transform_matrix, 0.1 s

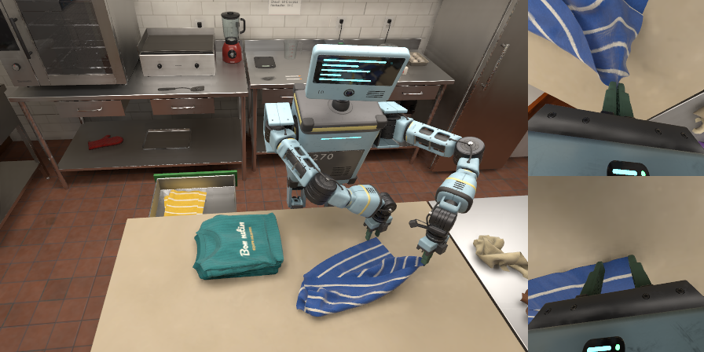R 332 162 848, 1 0 -100, -30 96 0, 43. L 551 257 966, 14 0 -99, -41 91 -6, 2. Base. Camera 1169 -465 2004, -74 11 -67, 12 99 3
right matrix: -0.955 -0.295 0.013 0.332 -0.295 0.955 0.003 0.162 -0.013 -0.001 -1.000 0.848; gripper: 0.043
left matrix: -0.901 -0.410 0.143 0.551 -0.415 0.910 -0.001 0.257 -0.130 -0.061 -0.990 0.966; gripper: 0.002
base: 0.000 0.000 0.000

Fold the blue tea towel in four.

right matrix: -0.955 -0.296 0.013 0.331 -0.296 0.955 0.003 0.162 -0.014 -0.001 -1.000 0.843
left matrix: -0.901 -0.409 0.144 0.551 -0.414 0.910 -0.002 0.257 -0.130 -0.061 -0.990 0.967; gripper: 0.000
